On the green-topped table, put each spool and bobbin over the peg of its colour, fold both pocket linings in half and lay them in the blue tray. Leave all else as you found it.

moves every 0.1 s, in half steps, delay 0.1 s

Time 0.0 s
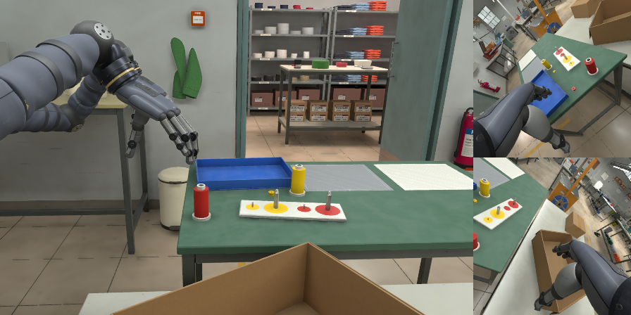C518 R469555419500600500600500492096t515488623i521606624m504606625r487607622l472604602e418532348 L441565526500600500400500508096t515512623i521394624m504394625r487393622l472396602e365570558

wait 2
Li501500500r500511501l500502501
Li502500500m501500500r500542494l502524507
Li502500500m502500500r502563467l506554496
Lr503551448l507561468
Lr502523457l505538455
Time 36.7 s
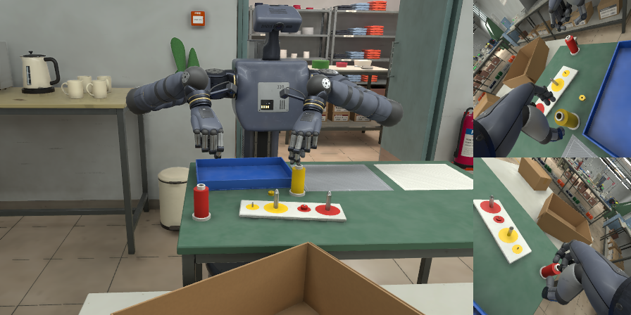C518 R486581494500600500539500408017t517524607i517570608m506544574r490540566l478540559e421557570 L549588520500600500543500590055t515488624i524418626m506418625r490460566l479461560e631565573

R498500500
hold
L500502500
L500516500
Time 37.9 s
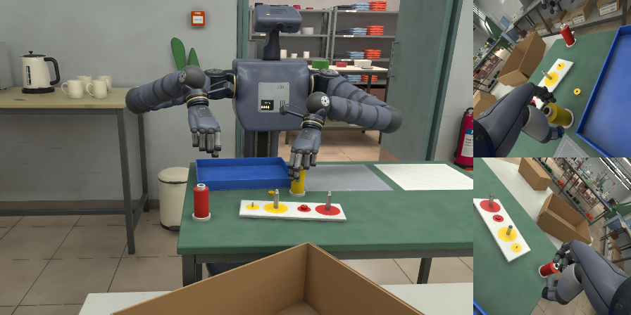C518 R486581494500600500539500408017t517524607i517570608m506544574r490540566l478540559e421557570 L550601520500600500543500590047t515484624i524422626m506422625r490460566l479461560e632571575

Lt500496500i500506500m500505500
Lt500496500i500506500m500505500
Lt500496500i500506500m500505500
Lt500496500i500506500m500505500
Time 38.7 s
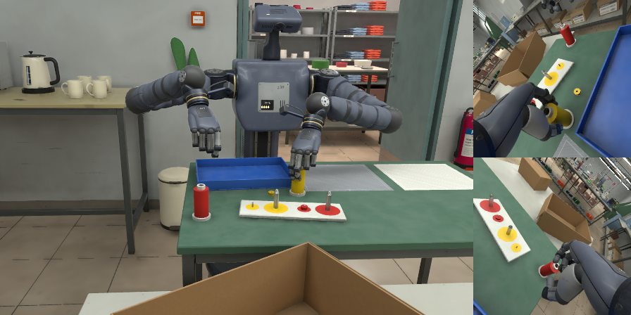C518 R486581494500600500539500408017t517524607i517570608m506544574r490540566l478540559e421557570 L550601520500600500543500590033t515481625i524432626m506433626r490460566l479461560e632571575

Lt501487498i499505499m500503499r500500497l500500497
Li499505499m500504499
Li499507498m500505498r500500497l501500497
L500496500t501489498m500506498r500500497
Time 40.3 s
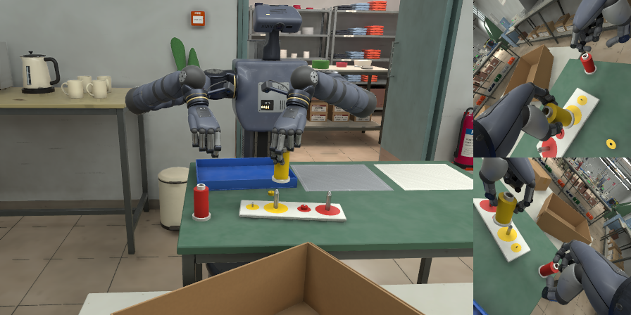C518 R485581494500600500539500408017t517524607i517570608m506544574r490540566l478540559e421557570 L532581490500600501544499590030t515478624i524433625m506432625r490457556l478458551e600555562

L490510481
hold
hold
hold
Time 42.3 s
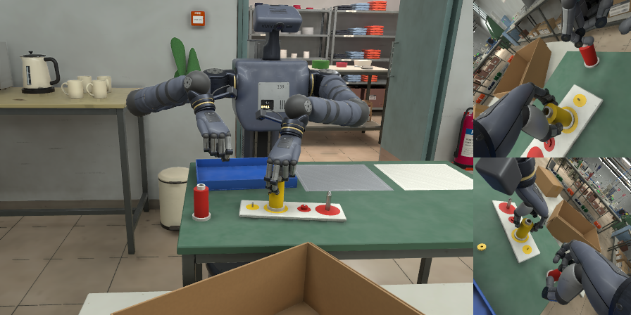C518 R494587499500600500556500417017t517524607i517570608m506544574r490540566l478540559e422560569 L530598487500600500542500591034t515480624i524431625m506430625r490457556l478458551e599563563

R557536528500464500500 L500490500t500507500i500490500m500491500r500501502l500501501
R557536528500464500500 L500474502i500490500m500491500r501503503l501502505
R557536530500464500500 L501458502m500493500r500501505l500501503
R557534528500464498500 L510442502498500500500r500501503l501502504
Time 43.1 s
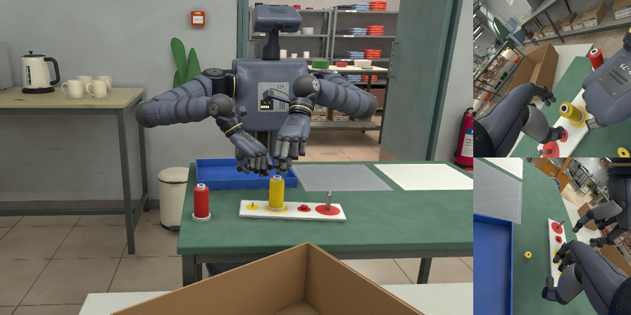C518 R519602511500600500591500459017t517524607i517570608m506544574r490540566l478540559e432568563 L541583489499600494537506593052t515487624i524420626m506420625r490459562l479461558e611557564

R555534527500466500500 L609486524487484503500r500500502
R544528523500472500500 L607490523489484504500r500500502
R533522518500478500500 L606494523489484504500r500500502
R518512510500488500500 L606498523487484503500
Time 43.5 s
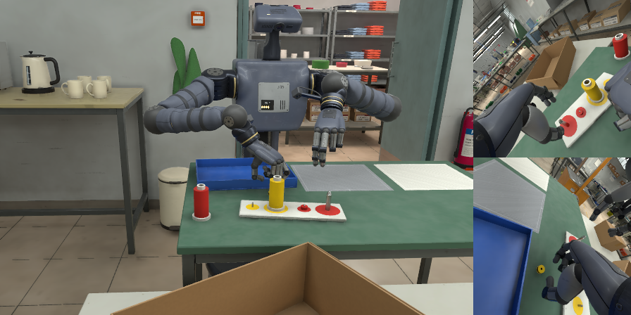C518 R529609516500600500598500480017t517524607i517570608m506544574r490540566l478540559e438572559 L565580494498599484525516596052t515487624i524420626m506420625r490459565l478461559e632561573

R507504504 L607500523487486503500
L607502523487486503500e579514566
L606502523487484503500e574506569
L604502523487484503500
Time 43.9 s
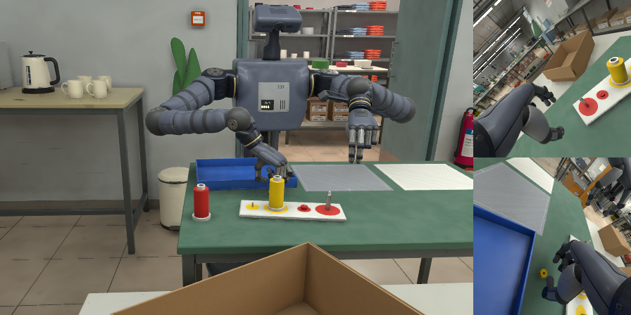C518 R530609516500600500598500481017t517524607i517570608m506544574r490540566l478540559e439572559 L588580498498596473513527595052t515487624i524420626m506420625r490459565l478461559e650564587

L598502521487486503500
L576502516491490502500
L551502512494492501500
L523500506
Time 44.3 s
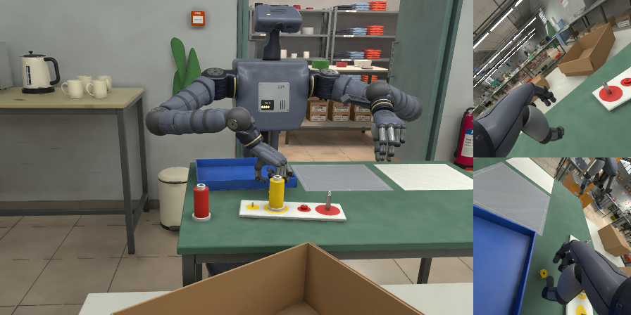C518 R530609516500600500598500481017t517524607i517570608m506544574r490540566l478540559e439572559 L605581502498594466505534594052t515487624i524420626m506420625r490459565l478461559e659566599

hold
hold
hold
R500512500
R498524500 L500500500
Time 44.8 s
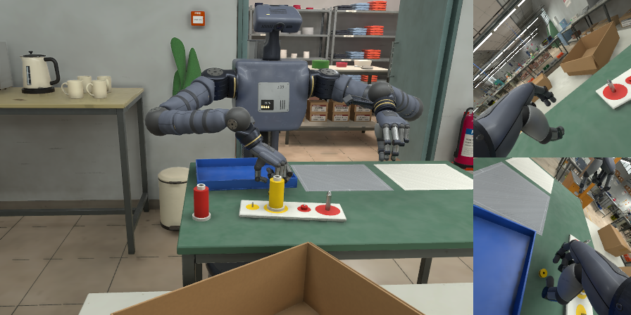C518 R530609516500600500598500481017t517524607i517570608m506544574r490540566l478540559e439573559 L606581502499594466505534594052t515487624i524420626m506420625r490459565l478461559e659566600

R498534500
R500536500
R502530500
R500520500t501504500i501496500
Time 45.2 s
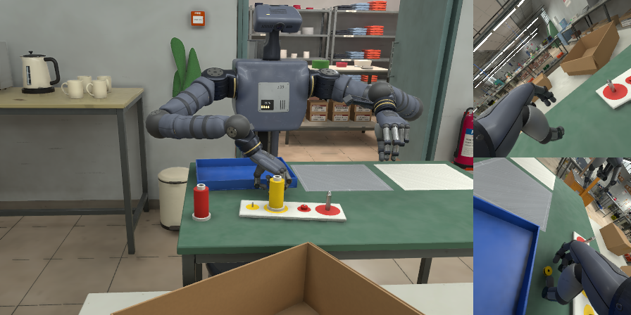C518 R530617516500600500598500481017t517524607i517570608m506544574r490540566l478540559e439576560 L606581502499594466505534594052t515487624i524420626m506420625r490459565l478461559e659566600

R500512502t501505500i501495500
Ri500495500
Ri500495500
Rt500501500i500495500
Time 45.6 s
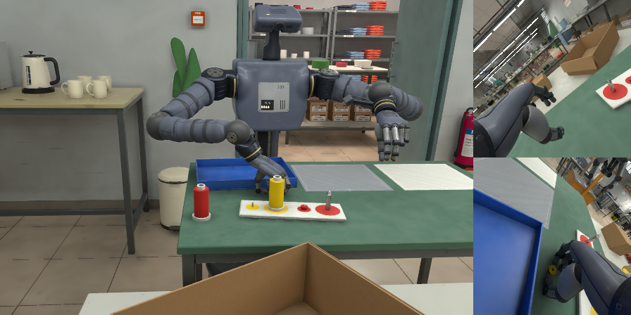C518 R530619516500600500598500481010t518529607i518565608m506544574r490540566l478540559e439577561 L606581502499594466505534594052t515487624i524420626m506420625r490459565l478461559e659566600

Rt500502500i501495500
Rt500503500i501495500
Rt500500499i500499499
Rt500502498i500497498m500500498r500500498l501500499 L500500500
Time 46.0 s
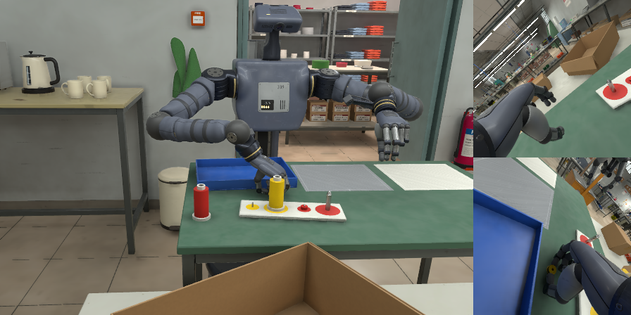C518 R530619516500600500598500481007t518530607i518561609m506544574r490540566l478540559e439577561 L606581502499594466505534594052t515487624i524420626m506420625r490459565l478461559e659566600

Rt501505497i501495497m500500497r500500497l501500497
Rm500500497
R500498500t501506498i501493497m500500497r500500497l500500498
R499482498m500500497r500500497l500500498
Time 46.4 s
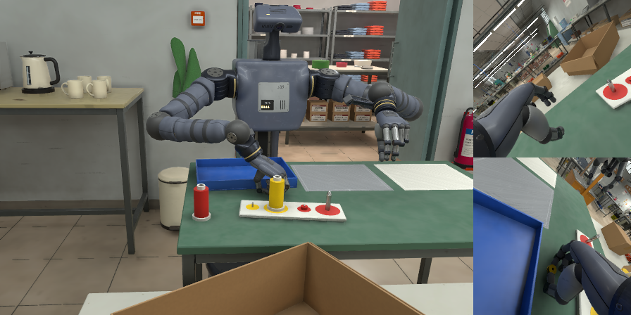C518 R530619516500600500598500481005t518531606i518561608m506544571r490540563l479540557e439577561 L606581502499594466505534594052t515487624i524420626m506420625r490459565l478461559e659566600

R499460498500502500500m500500497l500500498
R497430493500506500500m500500497r500500497l501501498
R495410488500512500500m500500497l500501498
R490404483500514500500m500500497r500501497l500501498e497450487
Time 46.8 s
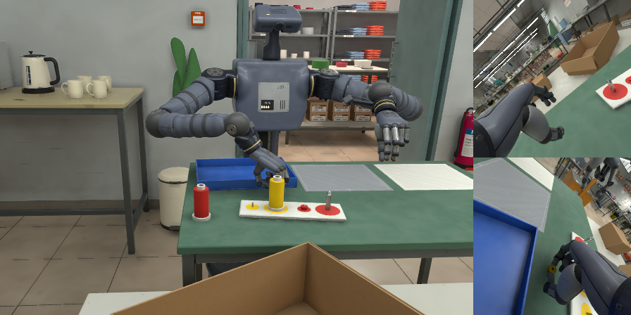C518 R529608515500600500598500478005t518532606i518560608m506544567r490540560l479540554e439571559 L606581502499594466505534594052t515487624i524420626m506420625r490459565l478461559e659566600

R487410478500516500500
R486432474500518500500m500501497r500501498l500501498
R486458474500522500500
R488478474502528500500
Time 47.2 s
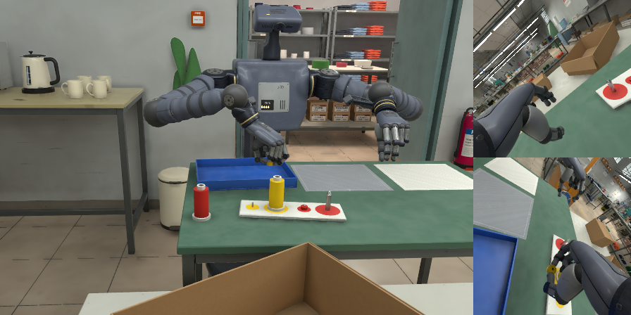C518 R526591510500600500594500465005t518532606i518560608m506544564r491541557l478541552e438563557 L606581502499594466505534594052t515487624i524420626m506420625r490459565l478461559e659566600

R488486474500534500500r499501499
R486490474500536500500
R484494472500536500500
R483498469500536500500
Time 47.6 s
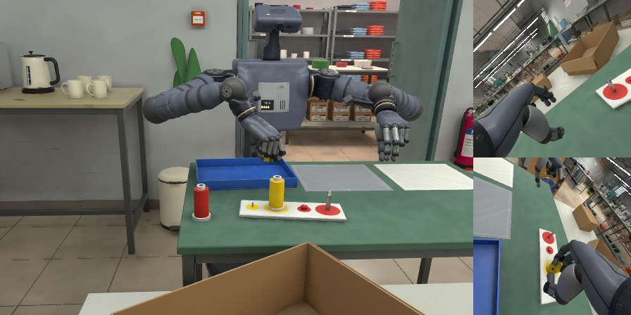C518 R523588505500600500582500443006t518532606i518560608m506545563r490542556l478542551e438561557 L606581502499594466505534594052t515487624i524420626m506420625r490459565l478461559e659566600

R483500469500534500500
R483502469498534500500
R484506472498536500500
R486510474500536502500
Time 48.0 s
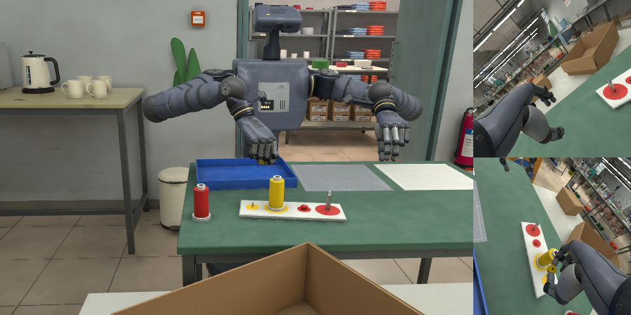C518 R520588498501600500564500423006t518532606i518560608m506545563r490542556l478542551e438561557 L606581502499594466505534594052t515487624i524420626m506420625r490459565l478461559e659566600

R487516476500534502500
R486528472500528500500
R484542472500522500500
R486566474500520500500e504518501
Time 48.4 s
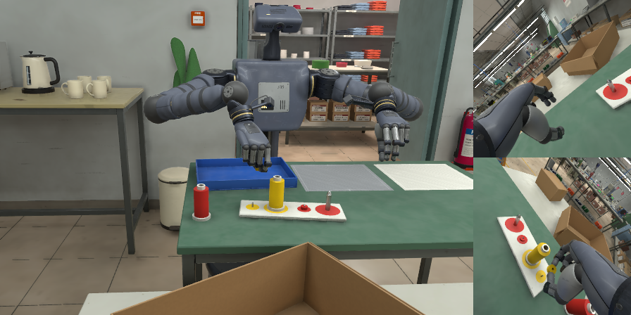C518 R516593492500600500545500411006t518532606i518560608m506545563r490542556l478542551e439563557 L606581502499594466505534594052t515487624i524420626m506420625r490459565l478461559e659566600

R489582479500518500500
R491572486500514500500
R496548493498508500500
R499522498
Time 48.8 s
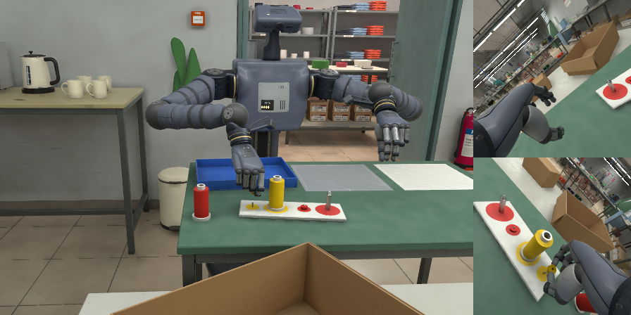C518 R514608488500600500534500406006t518532606i518560608m506545563r490542556l478542551e440568557 L606581502499594466505534594052t515487624i524420626m506420625r490459565l478461559e659566600

hold
hold
R498506500
R496514499
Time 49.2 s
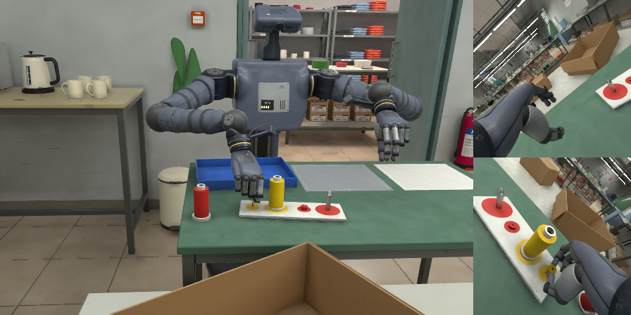C518 R514610487500600500533499406006t518532606i518560608m506545563r490542556l478542551e440569558 L606581502499594466505534594052t515487624i524420626m506420625r490459565l478461559e659566600

R496518499
R498518500
R500518502
R500516502
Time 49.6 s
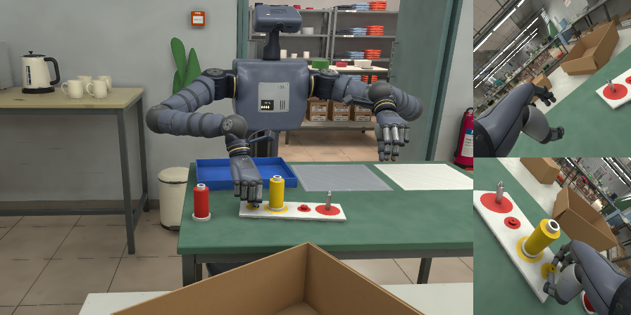C518 R514614487500600500533500406006t518532606i518560608m506545563r490542556l478542551e440571558 L606581502499594466505534594052t515487624i524420626m506420625r490459565l478461559e659566600

R500510500
hold
hold
Rt500504498i501495498
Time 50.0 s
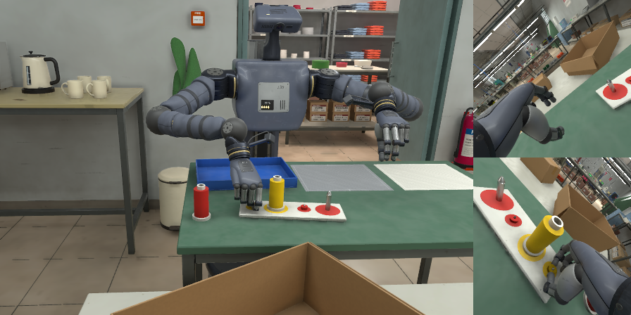C518 R514615487500600500533499406006t518532606i518560608m506545563r490542556l478542551e440571558 L606581502499594466505534594052t515487624i524420626m506420625r490459565l478461559e659566600

R500500500500498500500t500501499i500498499
Rt500499500i500501500
Rt500497500i500502500
R500496500t500496501i500503500
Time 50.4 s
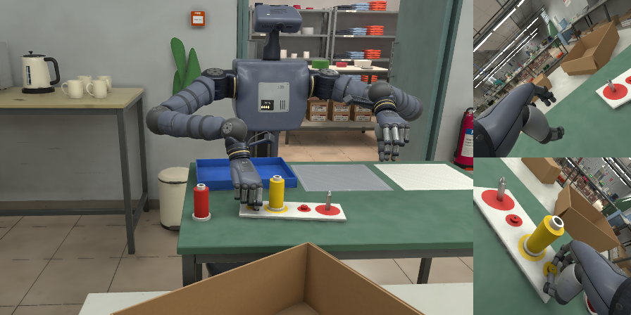C518 R514615487500600500534499406008t518530607i518562608m506545563r490542556l478542551e440571558 L606581502499594466505534594052t515487624i524420626m506420625r490459565l478461559e659566600

R500490500t500495501i500504500
R498474500t499496500i499506500m500499505r500500503l501498502
R490458498m500498507r500499504l501497503
R462448489m500498507r500498507l500498505
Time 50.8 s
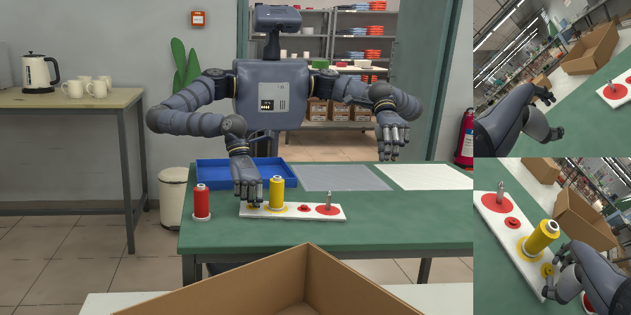C518 R513610487500600500534499406015t517525607i517568608m506543567r490542559l479540553e439569558 L606581502499594466505534594052t515487624i524420626m506420625r490459565l478461559e659566600

R431444479m500500506r500499505
R413442475m500501504r500500504l500500502e461464517
R410440472m500501503r500500502l501500502
R412442473500502500500r500500502
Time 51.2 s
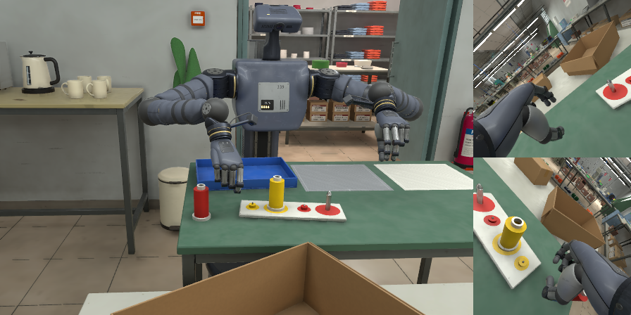C518 R496598482500600500534499406016t517525607i517569608m506543573r490540564l478539557e431562562 L606581502499594466505534594052t515487624i524420626m506420625r490459565l478461559e659566600

R417446476l500500502
R437458481r500500501l500500502
R456472487
R479486493
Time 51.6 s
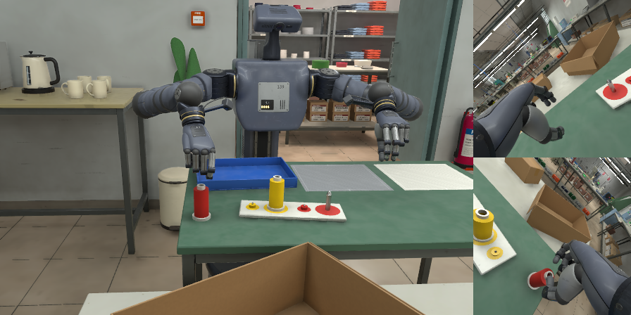C518 R482589478501600500533500406016t517525607i517569608m506544574r490540566l478539559e427559564 L606581502499594466505534594052t515487624i524420626m506420625r490459565l478461559e659566600

hold
hold
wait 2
Rt501498504i500504506m500500505
Rt501489513i501515515m499505523
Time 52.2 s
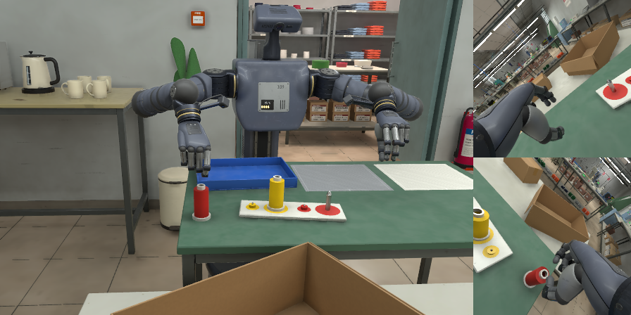C518 R481588477500600500533500406016t517525607i517569608m506543574r490540566l478539559e427559564 L606581502499594466505534594052t515487624i524420626m506420625r490459565l478461559e659566600

Rt500476517i502528516m498528544
Rt498468511i506527509m498552543
Rt499476504i506519501m498551526
Rt498487500m503537507
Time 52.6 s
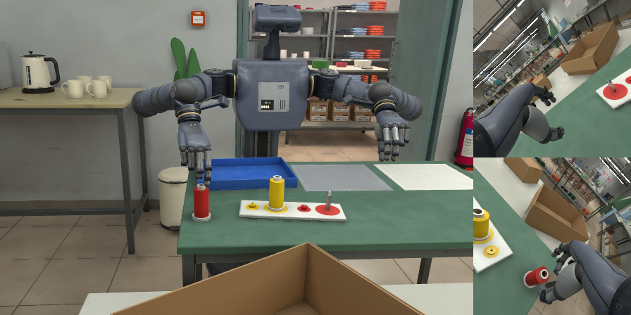C518 R481588477500600500533500406078t517497624i521600625m504580623r490540566l478539559e427559564 L606581502499594466505534594052t515487624i524420626m506420625r490459565l478461559e659566600

Rt499495499i502504499m503517500
hold
hold
R500516502t499505501i500493501m500496500
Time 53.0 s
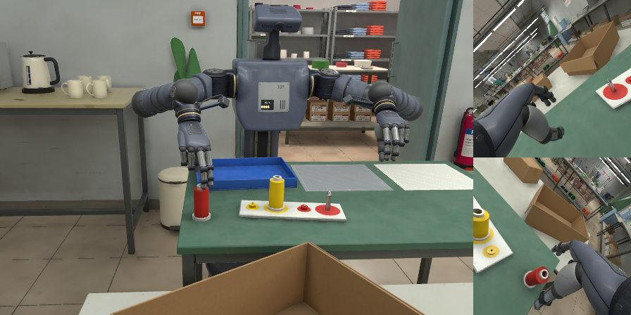C518 R481588477500600500533500406096t515489623i524605624m507606625r490540566l478539559e427559564 L606581502499594466505534594052t515487624i524420626m506420625r490459565l478461559e659566600

R500534502t500513501i500484501m500488500
R500548500t500515501i500485501m500488500
R500550500t500512500i500488500m500488500
R500542500t500511500i500495500m500488500
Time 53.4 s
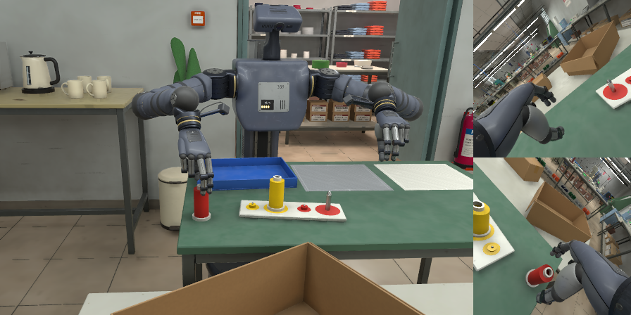C518 R481596478500600500533500406075t515502625i524590625m507594625r490540566l478539559e427562565 L606581502499594466505534594052t515487624i524420626m506420625r490459565l478461559e659566600

R500528500t500506500i500495500m500495500
R500514500t500506500i500495500m500495500
R500506500t500504500i500495500m500495500
Rt500504500i500495500
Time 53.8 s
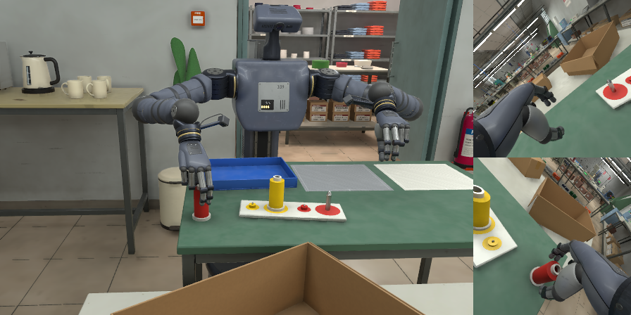C518 R481601477500600500533500406058t515511625i524583625m507585625r490540566l478539559e427564566 L606581502499594466505534594052t515487624i524420626m506420625r490459565l478461559e659566600

Rt500504500i500495500m500495500
Ri500495500m500495500
Rt500504500i500495500m500495500
Rt500504500i500495500m500495500
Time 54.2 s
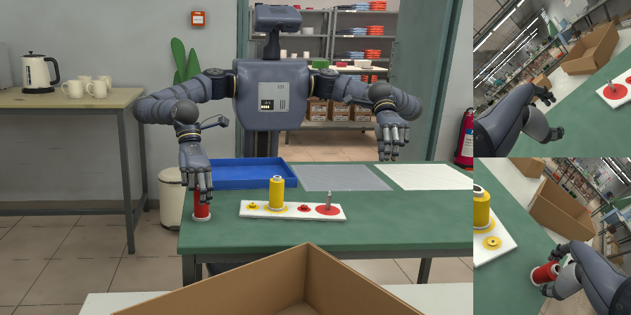C518 R481601477500600500533500406047t515515625i524577625m507579625r490540566l478539559e427564566 L606581502499594466505534594052t515487624i524420626m506420625r490459565l478461559e659566600

Rt500504500i500495500m500495500
Rt500504500i500495500m500495500
Rt500504500i500495500m500495500
Rt500504500i500495500m500495500
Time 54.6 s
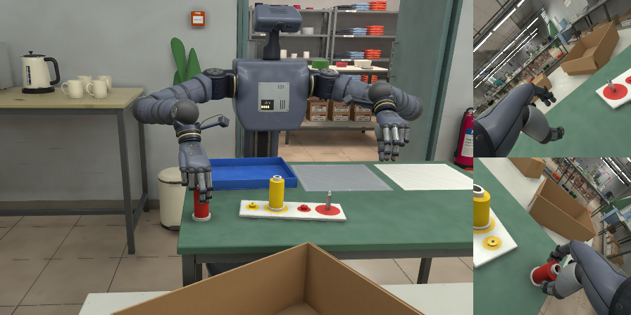C518 R481601477500600500533500406036t515520625i524570625m506572625r490540566l478539559e427564566 L606581502499594466505534594052t515487624i524420626m506420625r490459565l478461559e659566600

Rt500505500i500495500m500495500
Rt500500499i500500499m500495500
Rt500504499i500498499m500499499
Rt500510498i499496499m500498498r500500498l500500498
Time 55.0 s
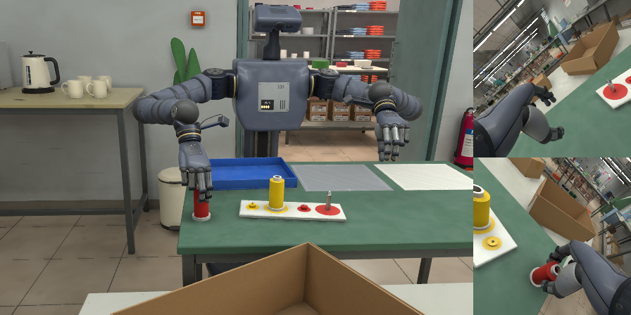C518 R481601477500600500533500406033t515520624i524568625m507568626r490540566l478539559e427564566 L606581502499594466505534594052t515487624i524420626m506420625r490459565l478461559e659566600

Rt501515497i499494499m500496498r500500497l501500497
Rt501513498
Ri499493499r500500497l501501497
R500496500t501511498m499494498r500500497
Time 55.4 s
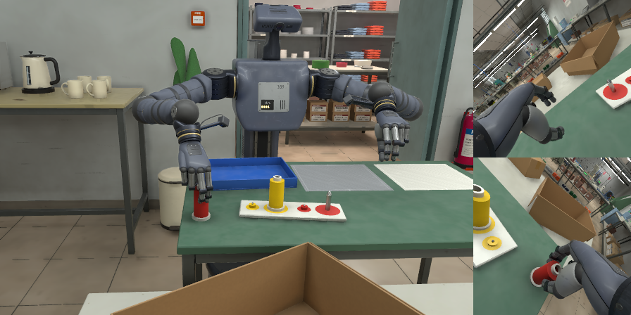C518 R481601477500600500533500406031t515522624i524568625m507569625r490540563l479539556e427564566 L606581502499594466505534594052t515487624i524420626m506420625r490459565l478461559e659566600

R504482501l501501498
R512462503r500500497l500500498e504482493
R534442504500498500500e514474483
R558430506502494500500m500495499r500501497l500500498e529470472
